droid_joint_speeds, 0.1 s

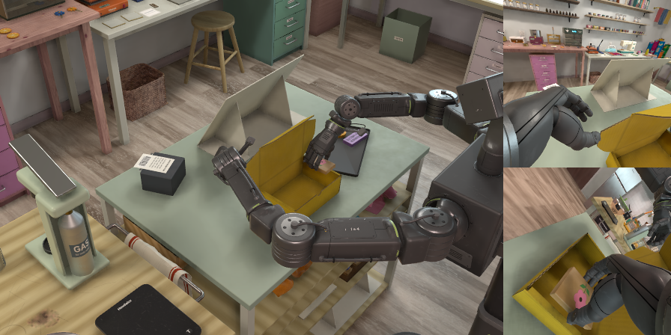R joints 79 35 -81 85 101 -59 -51, 564 -61 912, 17 -1 -98, -3 100 -1, 48, tips 13 2 105, 18 62 105, 4 63 105, -10 60 102, -23 75 92. L joints 90 52 -87 75 115 -42 28, 659 216 1031, -1 -71 -71, -100 0 1, 26, tips 12 -20 104, 18 -59 105, 3 -58 105, -11 -59 102, -23 -61 92. Torso joints 675. Base. Camera -224 1139 2027, 52 -58 -62, -74 -68 1

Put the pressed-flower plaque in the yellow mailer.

[-0.22, -0.17, -0.03, -0.21, -0.04, 0.09, -0.20, 0.59, 0.000, 0.000, 0.000, 0.000, 0.000, 0.000, 0.000, 0.000, 0.000, 0.000, 0.000, 0.000, 0.000, 0.000, 0.000, 0.00, 0.00, 0.00, 0.00, 0.00, 0.00, 0.00, 0.68, 0.000, 0.000, 0.000, 0.000, 0.000, 0.000, 0.000, 0.000, 0.000, 0.000, 0.000, 0.000, 0.000, 0.000, 0.000, 0.000, 0.000, 0.000, 0.00]
